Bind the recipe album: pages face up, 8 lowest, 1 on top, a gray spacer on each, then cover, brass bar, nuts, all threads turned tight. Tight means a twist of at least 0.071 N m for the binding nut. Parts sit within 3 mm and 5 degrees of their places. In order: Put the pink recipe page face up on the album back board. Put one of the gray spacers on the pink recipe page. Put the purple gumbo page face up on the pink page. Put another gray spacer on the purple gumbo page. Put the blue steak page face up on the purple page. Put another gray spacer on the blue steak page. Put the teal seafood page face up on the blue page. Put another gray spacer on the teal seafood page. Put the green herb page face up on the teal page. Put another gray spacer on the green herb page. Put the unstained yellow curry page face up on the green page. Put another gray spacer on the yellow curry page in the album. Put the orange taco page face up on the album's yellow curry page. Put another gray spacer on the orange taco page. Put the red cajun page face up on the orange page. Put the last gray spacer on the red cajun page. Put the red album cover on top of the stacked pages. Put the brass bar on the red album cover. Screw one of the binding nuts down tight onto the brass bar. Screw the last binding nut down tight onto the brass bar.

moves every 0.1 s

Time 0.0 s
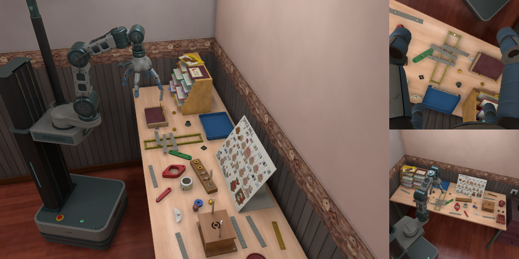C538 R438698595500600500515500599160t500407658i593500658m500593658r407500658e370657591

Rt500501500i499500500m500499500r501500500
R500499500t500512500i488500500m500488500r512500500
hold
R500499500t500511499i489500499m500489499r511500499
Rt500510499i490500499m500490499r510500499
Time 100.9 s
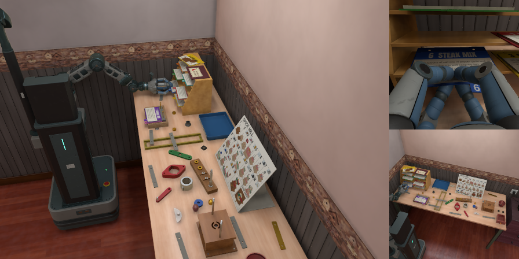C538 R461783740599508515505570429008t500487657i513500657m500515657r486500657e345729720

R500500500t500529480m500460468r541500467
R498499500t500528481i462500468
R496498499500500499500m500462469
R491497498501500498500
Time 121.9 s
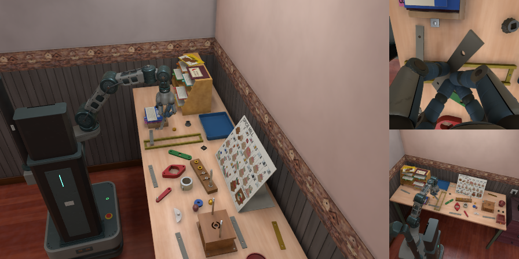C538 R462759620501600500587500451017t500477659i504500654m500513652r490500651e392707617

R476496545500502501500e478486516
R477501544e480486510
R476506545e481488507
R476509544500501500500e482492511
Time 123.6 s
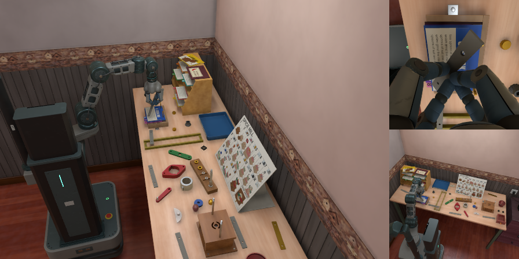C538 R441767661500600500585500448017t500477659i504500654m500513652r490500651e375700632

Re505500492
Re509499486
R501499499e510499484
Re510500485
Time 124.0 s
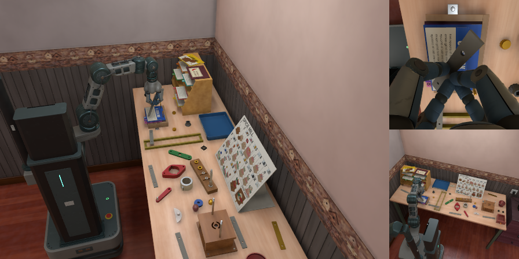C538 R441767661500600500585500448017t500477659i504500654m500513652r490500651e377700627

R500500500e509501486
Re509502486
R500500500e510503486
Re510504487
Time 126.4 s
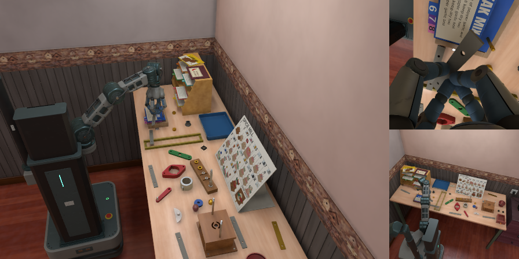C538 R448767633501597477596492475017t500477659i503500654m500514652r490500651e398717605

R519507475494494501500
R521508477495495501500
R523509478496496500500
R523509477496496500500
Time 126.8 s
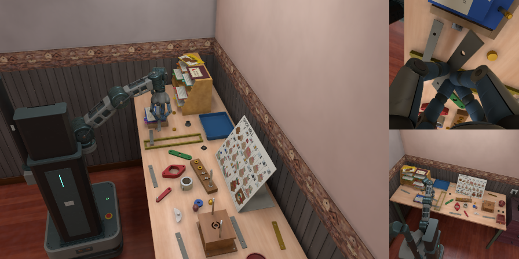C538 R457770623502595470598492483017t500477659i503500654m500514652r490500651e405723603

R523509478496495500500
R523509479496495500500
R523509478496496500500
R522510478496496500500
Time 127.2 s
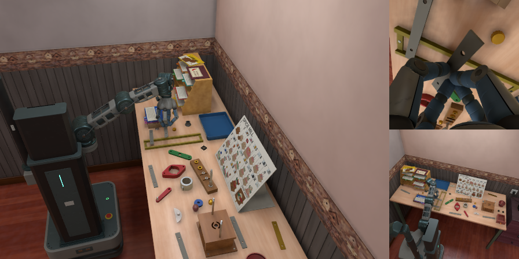C538 R466774613503594465599493489017t500477659i503500654m500514652r490500651e412730601

R520510480496496500500e515515501
R517510483496496499500e513510504
R512511489497497499500e510508505
R507512493e508509503
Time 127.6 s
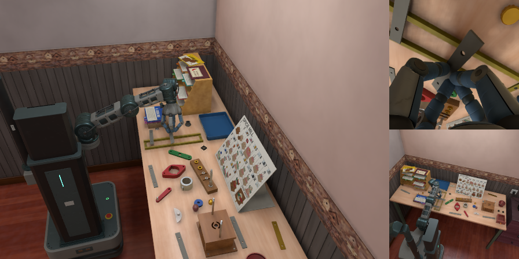C538 R474778605505592461600492495017t500477659i503500654m500514652r490500651e417735602

R504512496e504510499
R501513499
R500513500
R500512500
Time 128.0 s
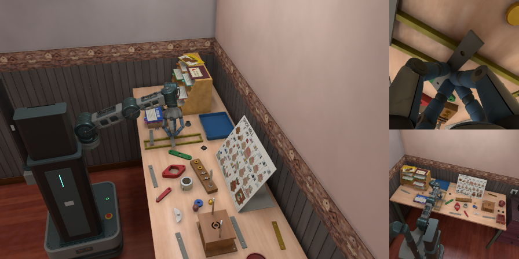C538 R475784604506592460600492495017t500477659i503500654m500514652r490500651e418739602

R500510500
R500507500
R500504501
hold
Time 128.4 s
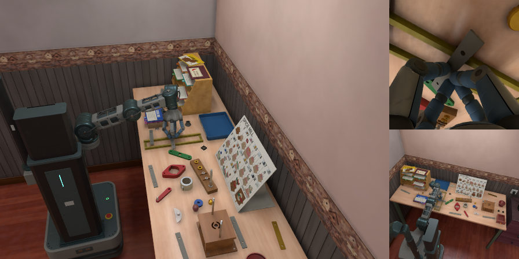C538 R475787604506592460600492496017t500477659i503500654m500514652r490500651e419741602

R499500500
hold
hold
R500500500500500500500
Rt500515492i492500494m500496498r504500498
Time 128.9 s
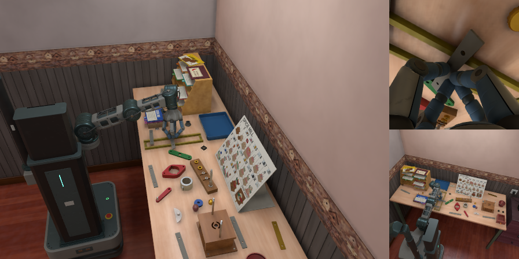C538 R475787604506591460600492496017t500477659i503500654m500514652r490500651e419741602

Rt500505496i508500500m500505502r493500503
Rt500496498i522500503m500513505r484500505
R500500500t500494499i525500504m500514505r483500505
Rt500494500i526500505
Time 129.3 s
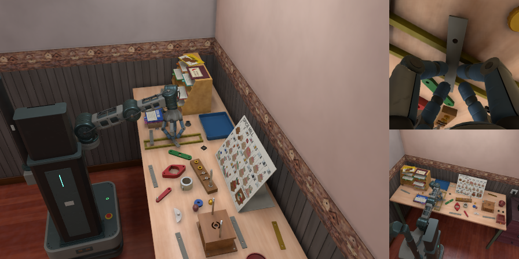C538 R475787604506592460600492496033t500473657i523500656m500525656r476500656e419741601

Ri513500502
Rt500499500i505500501
hold
Ri504500502
Rt500498500i508500502m500503500r497500500
R500498501i509500502
R500495501t500498500i510500502
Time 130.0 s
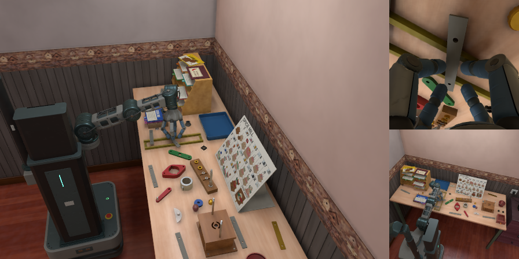C538 R475787604506592460600492496042t500470657i528500657m500530657r470500657e419741602

R500491500500501500500i509500502
R500488498501502500500i504500501
R499486497504504500500i498500500
R499487497506507499500i496500499
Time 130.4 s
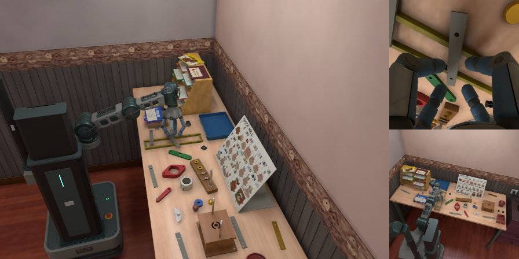C538 R474782604505593462599492492043t500469657i536500658m500531657r469500657e418737601

R499489495508510499500i496500499
R498491495510512499500
R498492494512513499500
R498493493512514499500
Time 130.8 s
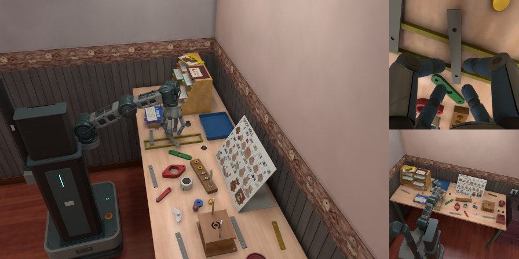C538 R474778602501597475597493475043t500469657i532500657m500531657r469500657e415730595

R498493494512514499500e490483479
R498493494512513498500
R498493494511512498500
R498494496510511499500
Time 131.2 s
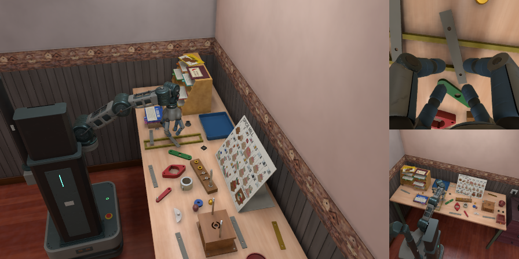C538 R473776600500600491590496456043t500469657i532500657m500531657r469500657e411723587

R498496497508509500500
R499497496505506499500
R499499499503503499500
R500500500501501500500
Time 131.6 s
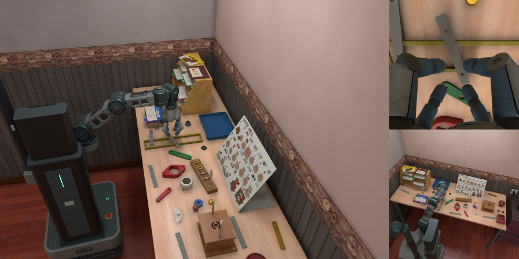C538 R472775600500600500585500447043t500469657i532500657m500531657r469500657e408718585

hold
hold
hold
R500499500
R501499501500499500500
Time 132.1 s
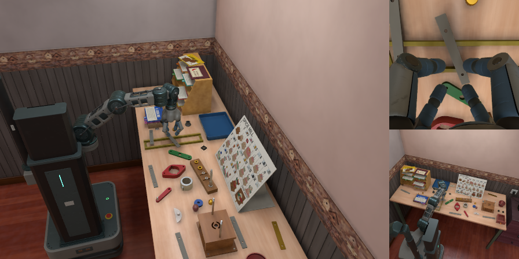C538 R472774600500600500585500447043t500469657i532500657m500531657r469500657e407718585

R504500502500497500500
R507500504500496500500
R509500505500494500500
R510499505500492500500
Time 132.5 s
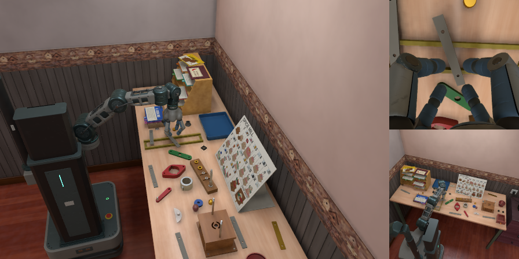C538 R475775601500600500588501452043t500469657i532500657m500531657r469500657e408718589

R509499504500491499500e500498523
R507498504500490499500e497498526
R504498504500490499500e494498525
R500498501499490499500e494499526
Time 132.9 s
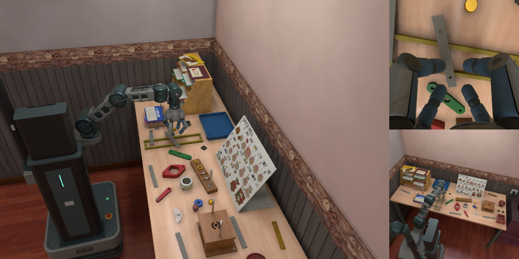C538 R477775602500600501594501465044t500469657i532500657m500531657r469500657e406716598

R496498500499490500500e491501525
R493497500499491500500e490501522
R493497498499493500500e492502518
R494498498499495500500e492503515
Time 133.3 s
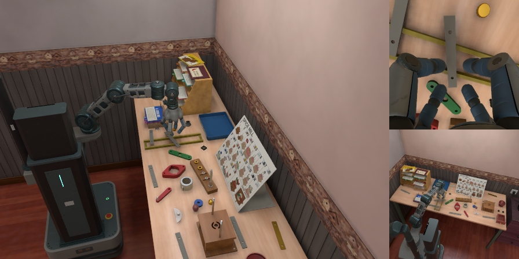C538 R474775602500600501597500477044t500469657i532500657m500531657r469500657e402715606

R495499499499497500500e496503512
hold
hold
hold
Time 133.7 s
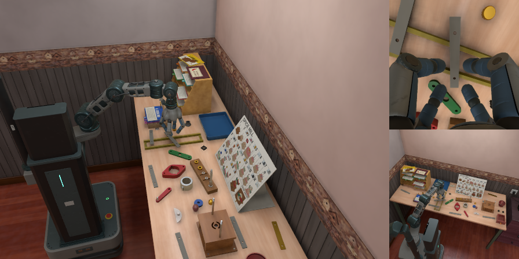C538 R473775602500600500598500480044t500469657i532500657m500531657r469500657e401716609

hold
R500507500
R500516500
R500523501
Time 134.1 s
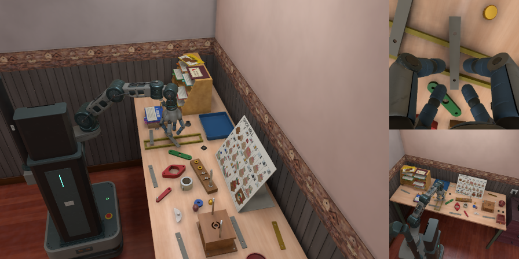C538 R473778602500600500598500480044t500469657i532500657m500531657r469500657e401716610

R500525501
R500522501500499500500
R500518500
R500512500
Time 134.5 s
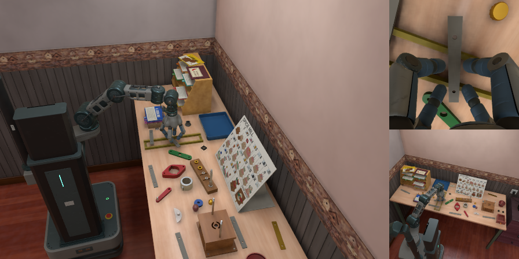C538 R473787602500600500598500480044t500469657i532500657m500531657r469500657e402717610

R500508500
hold
hold
hold
Rt500505500i495500500m500495500r504500500
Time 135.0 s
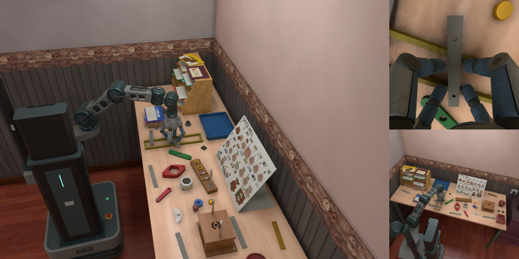C538 R473789602500600500598500480043t500469657i532500657m500531657r469500657e402718611

hold
Rt500505500
Rt500505500i495500500m500495500r504500500
Rt500505500i495500500m500495500r504500500
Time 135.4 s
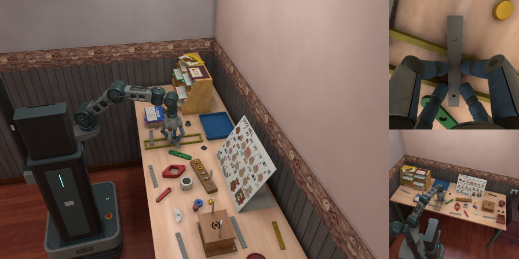C538 R473789602500600500598500480031t500476657i526500657m500525657r474500657e402718611

Rt500505500m500495500
Rt500505500i495500500m500495500r504500500
Rt500505500i495500500m500495500r504500500
Rt500505500i495500500m500495500
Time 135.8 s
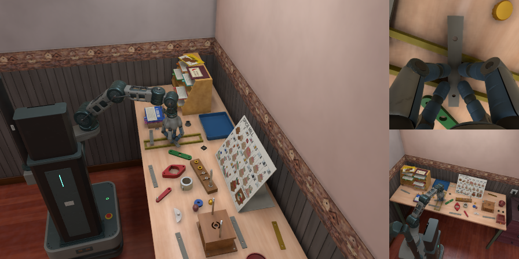C538 R473789602500600500598500480021t500480658i521500658m500521658r478500657e402718611

R500501500t500506500i495500500m500494500r504500501
Rt500506500i494500500m500494500r504500501
Rt500502499i499500499m500498499r504500500
Rt500505498i496500498m500495498r502500499
Rt500510495i488500494m500487494r510500495
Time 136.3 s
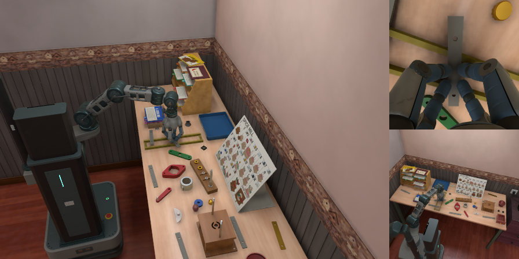C538 R473789602500600500598500480019t500482659i520500658m500519659r480500658e402718611

Rt500516492i479500490m500479489r518500490
Rt500519490i474500486m500474485r524500487
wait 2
R500500500
R500496500
R500489500
R500481500
R500475500
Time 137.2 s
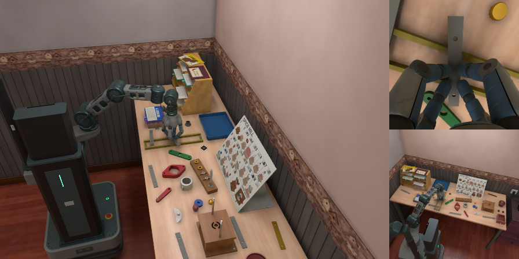C538 R473785602500600500598500480019t500482659i520500658m500519659r480500658e401717610

R499469501
R497467504500501500500
R494468510500502500500
R490474517500503500500e492486504
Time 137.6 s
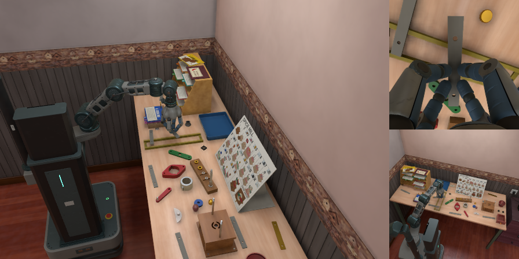C538 R472771604500600500598500479019t500482659i520500658m500519659r480500658e400714610

R486481526500504500500e487483508
R481489533500506500500e483487520
R477495541500507500500e479495535
R474499546500507500500e478499542
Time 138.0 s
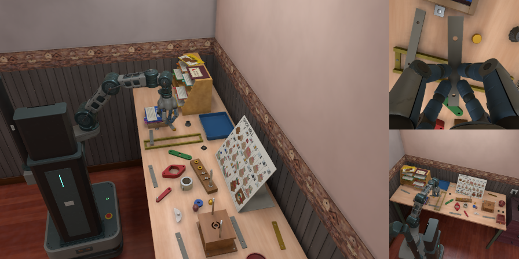C538 R465765617500600500596500471019t500482659i520500658m500519659r480500658e393709619

R472502547500508501500
R472504546500508501500
R472504547499508500500
R473503547499508500500
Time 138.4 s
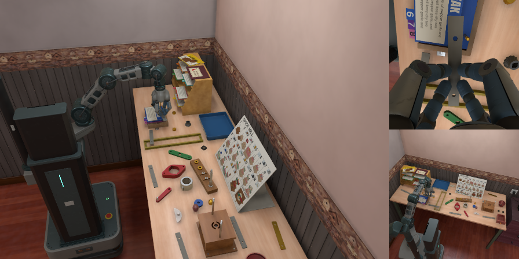C538 R454766638500600500592500460019t500482659i520500658m500519659r480500658e383710635

R473503545500508500500
R476503540500507500500
R479502536500506500500
R485501527500504501500
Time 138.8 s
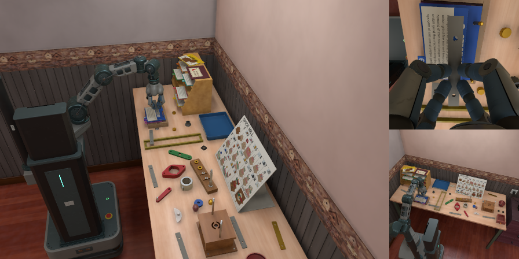C538 R444767655501600500587499451019t500482659i520500658m500519659r480500658e375711646

R489501519500503501500
R493500512
hold
R499500501500500500500
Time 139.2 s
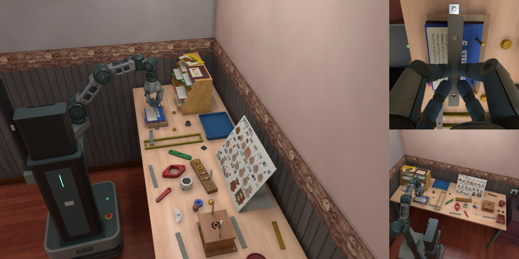C538 R441767661500600500586500448019t500482659i520500658m500519659r480500658e373711648

hold
hold
R505500500
R510501500
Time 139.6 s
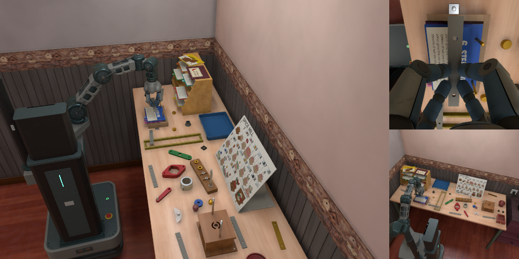C538 R442767661500600500586500448019t500482659i520500658m500519659r480500658e374711648

R516502500
R520502500
R521503500500499500500
R519503500
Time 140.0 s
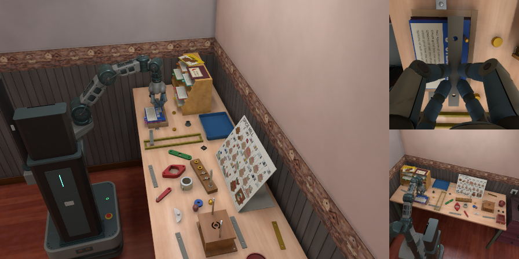C538 R449769661500600499586500449019t500482659i520500658m500519659r480500658e381711645

R512504501
R507504500
R503505501
R501505500
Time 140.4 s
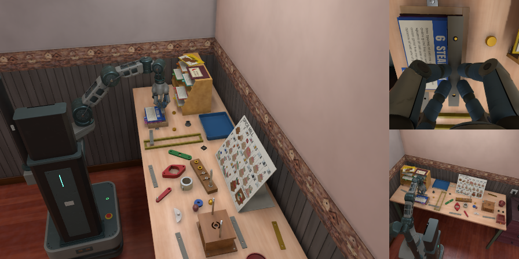C538 R453771661500600500586500449019t500482659i520500658m500519659r480500658e385714645

R500505500
R499502500
hold
hold
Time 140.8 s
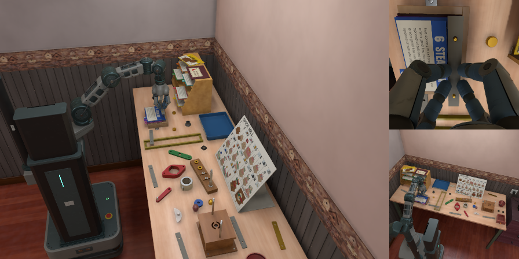C538 R453772661500600500586500449019t500482659i520500658m500519659r480500658e384715646

R500500500
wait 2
R500503500
R500507500
R499511500
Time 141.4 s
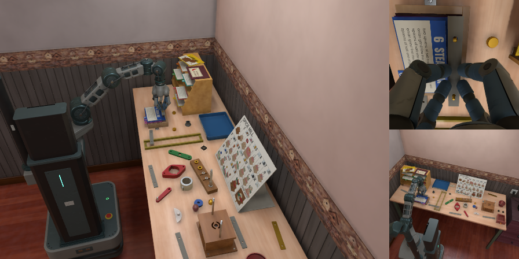C538 R453774661500600500586500449019t500482659i520500658m500519659r480500658e385717647

R499513500
R500514500
R500515500
R500512500
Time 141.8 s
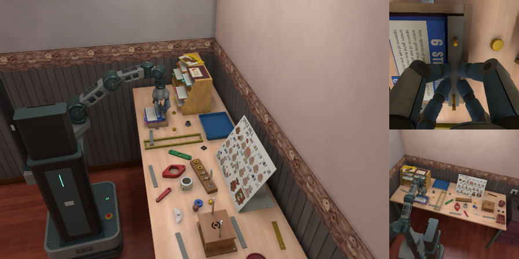C538 R453780661500600500586500449019t500482659i520500658m500519659r480500658e384723650

R500508500r523500487
Rt500513493i481500490m500481490r517500491
Rt500502496i494500495m500494495r505500496
Rt500495498i503500498m500504498r496500499
